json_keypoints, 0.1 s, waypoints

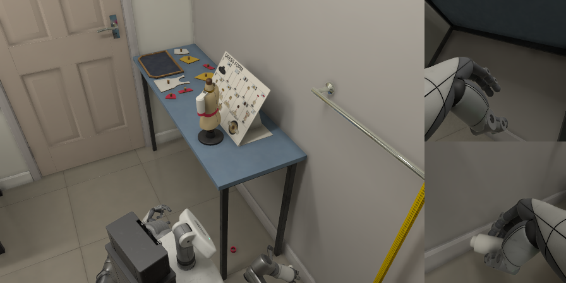R 562 -120 241, 46 19 -87, 41 -91 2, 28, tips 15 27 134, 26 72 136, 6 72 135, -11 47 60. L 279 511 307, 77 -62 -16, -58 -58 -57, 48, tips 13 -18 134, 26 -82 135, 7 -83 135, -11 -44 71. Base. Camera -345 -645 1916, 49 59 -64, 77 -64 -1
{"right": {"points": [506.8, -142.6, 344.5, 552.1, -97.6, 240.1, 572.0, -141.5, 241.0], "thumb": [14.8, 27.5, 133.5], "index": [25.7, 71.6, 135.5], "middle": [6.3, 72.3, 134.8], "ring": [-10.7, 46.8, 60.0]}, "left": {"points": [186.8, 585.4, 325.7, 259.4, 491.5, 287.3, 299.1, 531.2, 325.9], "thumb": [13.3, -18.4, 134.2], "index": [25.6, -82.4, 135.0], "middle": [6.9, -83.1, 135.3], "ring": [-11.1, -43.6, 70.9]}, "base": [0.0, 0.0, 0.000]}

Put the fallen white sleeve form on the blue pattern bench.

{"right": {"points": [503.7, -134.7, 353.0, 551.8, -96.2, 248.7, 565.9, -127.0, 249.3], "thumb": [15.9, 53.7, 124.5], "index": [23.7, 57.0, 131.3], "middle": [6.0, 60.2, 130.3], "ring": [-10.6, 46.2, 60.2]}, "left": {"points": [186.5, 585.3, 326.6, 259.2, 491.5, 288.2, 298.8, 531.1, 326.6], "thumb": [13.5, -17.6, 134.2], "middle": [6.9, -83.0, 135.3], "ring": [-11.1, -43.6, 71.0]}, "base": [0.2, -0.4, 0.000]}
